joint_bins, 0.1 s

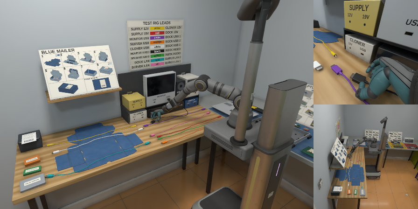R joints -29 68 -15 72 -73 -30 113, 591 303 11, -13 56 -82, 98 22 -1, 18, tips 14 18 90, 14 61 92, 5 37 62. Torso joints 579. Base. Camera -615 1004 753, 78 -47 -40, -52 -85 -1

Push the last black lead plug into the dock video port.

129 132 129 125 130 127 124 57 128 128 128 128 128 128 128 128 128 128 128 128 128
